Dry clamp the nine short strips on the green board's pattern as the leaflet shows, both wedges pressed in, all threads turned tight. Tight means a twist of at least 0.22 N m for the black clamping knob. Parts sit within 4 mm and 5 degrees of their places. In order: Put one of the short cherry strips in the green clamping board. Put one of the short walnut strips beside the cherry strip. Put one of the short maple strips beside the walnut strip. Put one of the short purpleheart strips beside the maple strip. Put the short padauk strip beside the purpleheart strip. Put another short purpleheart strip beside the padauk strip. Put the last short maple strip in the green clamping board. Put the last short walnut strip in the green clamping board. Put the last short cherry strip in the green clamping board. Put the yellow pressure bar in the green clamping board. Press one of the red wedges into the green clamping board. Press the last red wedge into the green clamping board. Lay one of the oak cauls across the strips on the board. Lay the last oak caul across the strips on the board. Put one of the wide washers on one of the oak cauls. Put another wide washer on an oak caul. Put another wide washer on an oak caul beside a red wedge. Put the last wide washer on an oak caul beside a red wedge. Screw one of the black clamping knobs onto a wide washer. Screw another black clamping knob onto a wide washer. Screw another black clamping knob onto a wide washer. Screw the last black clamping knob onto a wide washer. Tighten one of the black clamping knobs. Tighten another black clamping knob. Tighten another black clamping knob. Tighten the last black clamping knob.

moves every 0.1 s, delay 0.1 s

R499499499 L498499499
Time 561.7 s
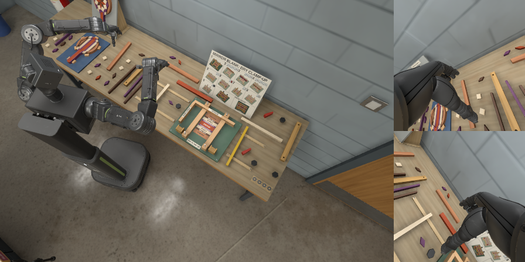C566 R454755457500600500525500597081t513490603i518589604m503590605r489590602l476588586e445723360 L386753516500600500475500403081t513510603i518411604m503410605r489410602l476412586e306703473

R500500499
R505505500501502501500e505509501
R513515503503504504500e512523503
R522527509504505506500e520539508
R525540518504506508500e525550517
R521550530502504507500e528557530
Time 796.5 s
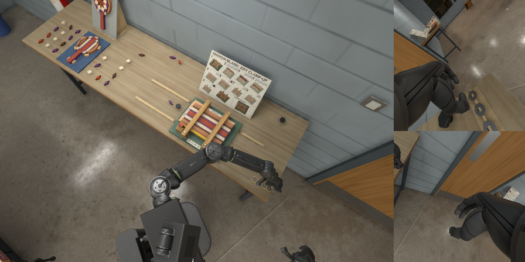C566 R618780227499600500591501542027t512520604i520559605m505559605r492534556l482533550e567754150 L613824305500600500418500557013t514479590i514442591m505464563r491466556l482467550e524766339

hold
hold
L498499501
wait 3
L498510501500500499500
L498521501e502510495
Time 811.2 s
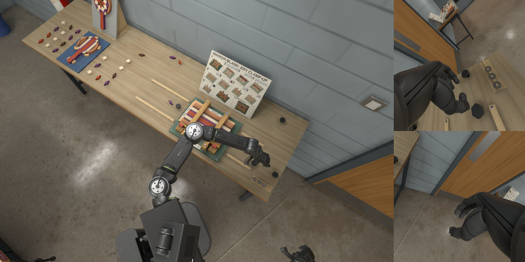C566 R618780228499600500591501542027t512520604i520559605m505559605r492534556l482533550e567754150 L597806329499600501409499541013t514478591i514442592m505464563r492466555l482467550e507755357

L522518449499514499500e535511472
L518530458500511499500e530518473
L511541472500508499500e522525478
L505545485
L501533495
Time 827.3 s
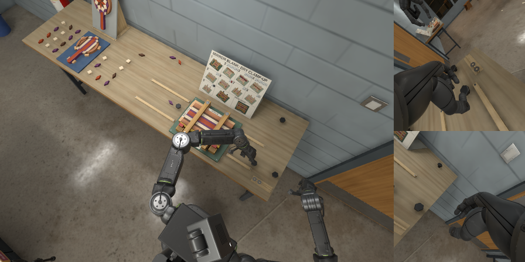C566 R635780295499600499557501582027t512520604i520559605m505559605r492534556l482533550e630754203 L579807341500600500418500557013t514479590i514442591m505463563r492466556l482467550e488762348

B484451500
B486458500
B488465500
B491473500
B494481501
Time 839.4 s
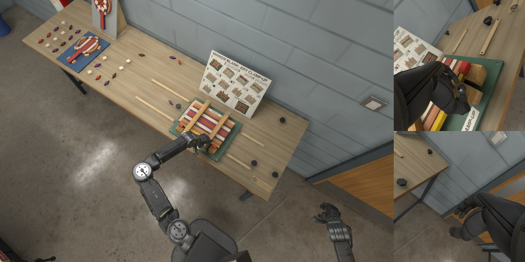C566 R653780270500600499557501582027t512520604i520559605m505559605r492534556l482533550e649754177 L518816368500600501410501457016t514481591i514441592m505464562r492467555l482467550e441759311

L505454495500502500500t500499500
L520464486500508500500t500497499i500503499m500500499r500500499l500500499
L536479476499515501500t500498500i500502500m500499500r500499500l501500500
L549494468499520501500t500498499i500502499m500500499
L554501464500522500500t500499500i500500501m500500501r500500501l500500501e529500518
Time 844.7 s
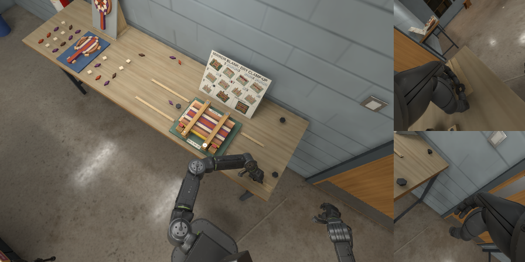C566 R654780270500600499557501582027t512520604i520559605m505559605r492534556l482533550e649754177 L593836320500600499418500557010t514477591i514445592m505463563r492466556l482467550e504778320

Lt500500499i500502499m500500499r500500499l500500499
Lt500499498m500500497r500500498l501500498
L499500499t501498498i501503498r500500497
Lm500500497l501500498
Lt500497499i500503499m500500497r500500498l500500498
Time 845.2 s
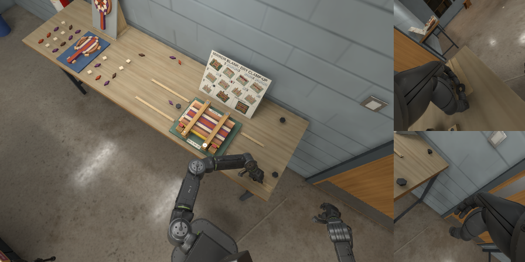C566 R654780270500600499557501582027t512520604i520559605m505559605r492534556l482533550e649754177 L593837320500600499418500557010t515477590i515445591m505463560r492466553l483467548e504778320

hold
hold
L499496500r500499499l500499499
L499490500
L499476500
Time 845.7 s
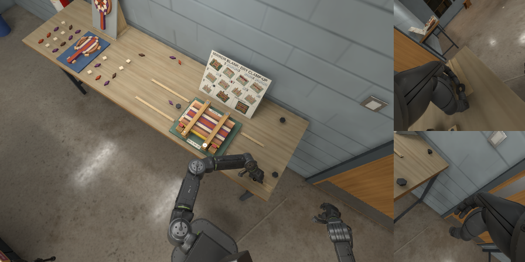C566 R654780270500600499557501582027t512520604i520559605m505559605r492534556l482533550e649754177 L593835320500600499418500557010t514477590i514445591m505463557r492466551l482466546e504777320

L498462500
L494453502500499500500
L489451505500497500500
L475459514500493500500e474477509
L462470524500489500500e460481508
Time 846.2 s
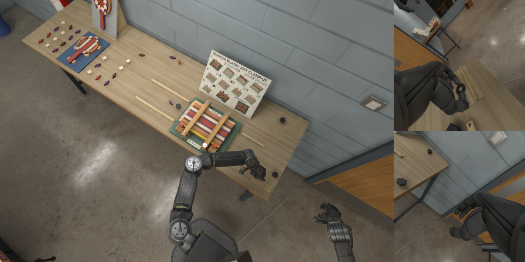C566 R654780270500600499557501582027t512520604i520559605m505559605r492534556l482533550e649754177 L591819321500600500416500555010t514477590i515445591m505463557r492466551l482466546e501771322

L450483531500487500500e452487506
L445490534499486500500
L444494535499485500500i500502500r499500499
L444495535500484500500
L453497529500487501500t500502501i500499501m500500505r500501504l500501504
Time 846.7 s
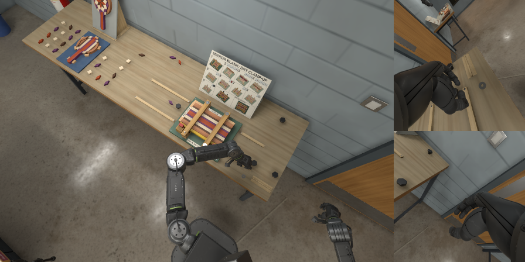C566 R654780270500600499557501582027t512520604i520559605m505559605r492534556l482533550e649754177 L568812336501600500406501534005t514474589i515449591m505463557r491466551l482466546e476765324

L471498517500492501500t500499500i500501500m500500504r500500504l500501503
Lt500500501i500499501m500500504r500500504l500501503
Lt500498499i500502499m500500501r500500501
Lt500499500i500499500m500500501r500500501
L502497496500502500500t500504500i499495500
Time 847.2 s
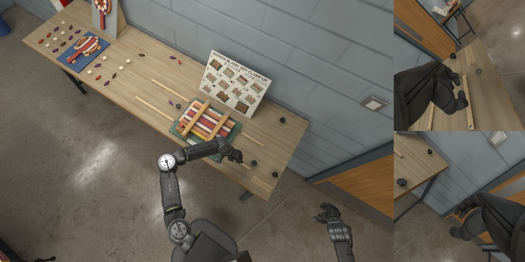C566 R654780270500600499557501582027t512520604i520559605m505559605r492534556l482533550e649754177 L560812341500600500404500528005t514473590i515449591m505464562r492466555l482468550e470764323

L510488488500506500500t500505501i499494501
L521483477500512500500
L532488468500518500500
L536501463500520500500t500501500
L533519466500519500500
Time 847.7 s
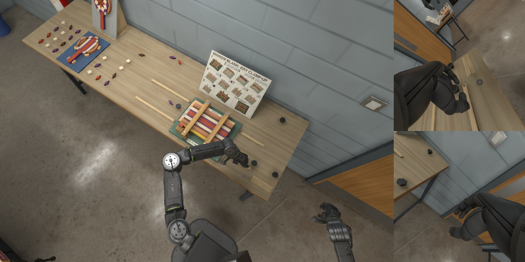C566 R653780270500600499557501582027t512520604i520559605m505559605r492534556l482533550e649754177 L568808333500600500409500542012t514478591i514443592m505464562r492466555l482468550e475764324

L525534473500515500500e531516499
L515546483500509499500e521521497
L507546491e512521496
L501532496e506515497
hold
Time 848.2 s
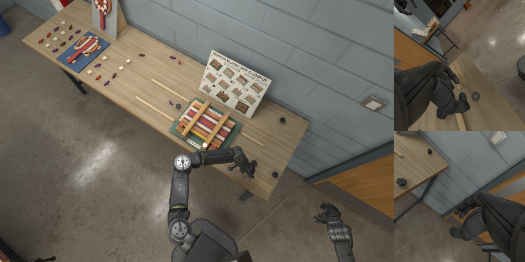C566 R654780270500600499557501582027t512520604i520559605m505559605r492534556l482533550e649754177 L577825324500600500417500556013t514478590i514443592m505464562r492466556l482468550e488772323

hold
hold
L499499500
L499503500500501500500
L498513500
L498523500
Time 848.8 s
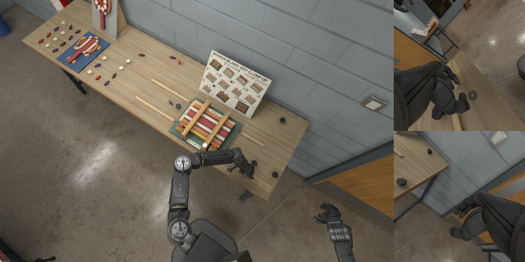C566 R654780270500600499557501582027t512520604i520559605m505559605r492534556l482533550e649754177 L577826324500600500418500557013t514478590i514443592m505464562r492466556l482468550e488773323

L498526500
L499524500501500500500
L499518500
L499512500
hold
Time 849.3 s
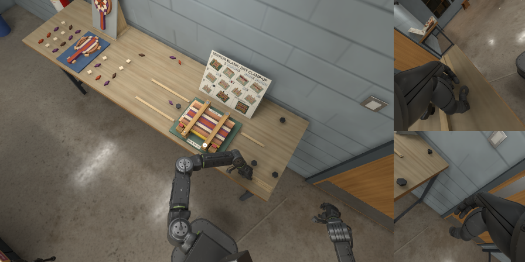C566 R654780270500600499557501582027t512520604i520559605m505559605r492534556l482533550e649754177 L577837324500600500418500557013t514478590i514443592m505464562r492466556l482468550e489778322

L499502499
hold
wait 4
L498500499
hold
L498501498
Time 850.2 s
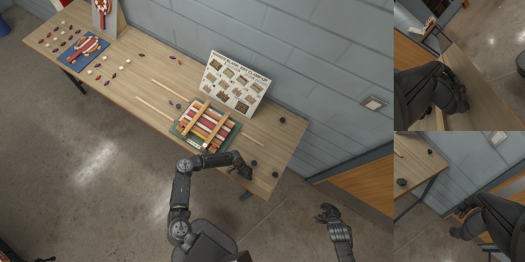C566 R654780270500600499557501582027t512520604i520559605m505559605r492534556l482533550e649754177 L577838324500600500418500557013t514478590i514443592m505464562r492466556l482468550e489778322

L498502499
hold
Lt500499500i500501500
Lt500495500i500505500
L499500499
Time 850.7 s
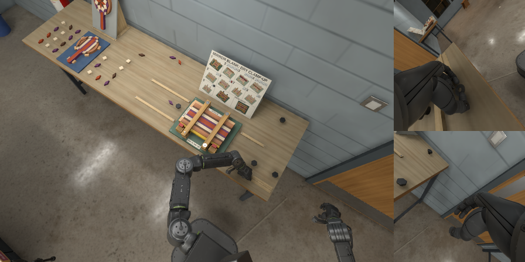C566 R654780270500600499557501582027t512520604i520559605m505559605r492534556l482533550e649754177 L577838324500600500418500557012t514478590i514443591m505464562r492466556l482468550e489779322

Lt500497500i500502500
Lt500499499i500502499m500500499r500500499
Lm500500498r500500498l501499498
Lt500498499m500500497r500500497
Li500502499m500500497l501500498
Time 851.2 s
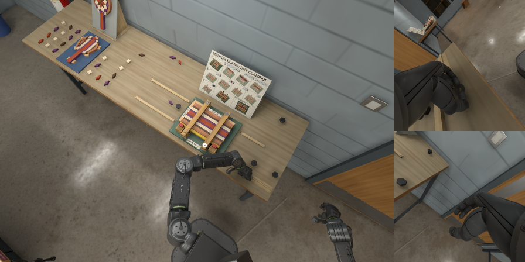C566 R654780270500600499557501582027t512520604i520559605m505559605r492534556l482533550e649754177 L577838324500600500418500557009t514476590i515446591m505464561r492466554l482467549e489779322

Lr500500498l500500498
Lt501497499m500500498r500499498
hold
hold
L499496500
L499490500
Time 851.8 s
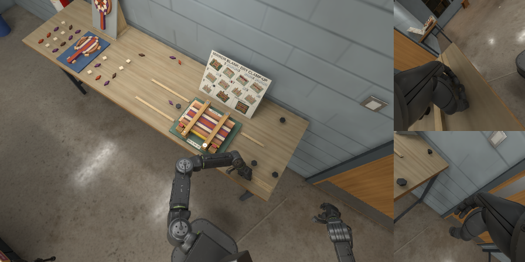C566 R654780270500600499557501582027t512520604i520559605m505559605r492534556l482533550e649754177 L577838324500600500418500557009t515476591i515446591m505464557r492465551l482467546e489779322

L499475500
L499460499
L499449500
L497447500
L490448506500497500500e489475505
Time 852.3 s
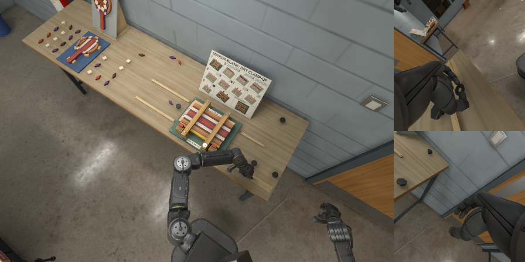C566 R654780270500600499557501582027t512520604i520559605m505559605r492534556l482533550e649754177 L577825324500600501418500557009t515476591i515446591m505464557r492465551l482467546e487774323

L480453513499494500500e481475504
L466466523499489500500
L455480531499486500500
L448491537500483500500
L445496539500482500500
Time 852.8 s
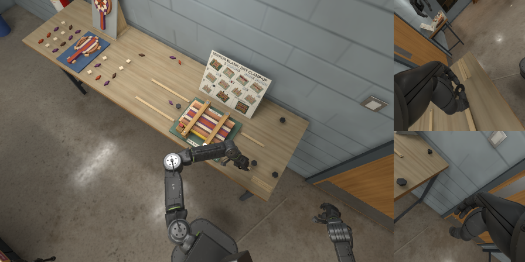C566 R654780270500600499557501582027t512520604i520559605m505559605r492534556l482533550e649754177 L562809334500600500410500543009t515476591i515446591m505464557r492465551l482467546e472765323

L444498539500482500500
L445498539500482500500e461493488
L445499538500482501500
L445499539500482501500
L445499539500482501500
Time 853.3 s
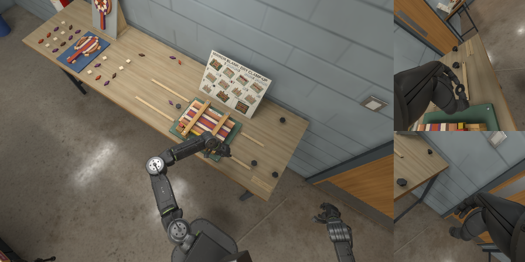C566 R653780270500600499557501582027t512520604i520559605m505559605r492534556l482533550e649754177 L541808350500600500402500520009t515476591i515446591m505464557r492465551l482467546e457763319

L445498539500482500500
L445498538500481500500
L445498538500481500500
L445499538500481501500
L446498539500482501500
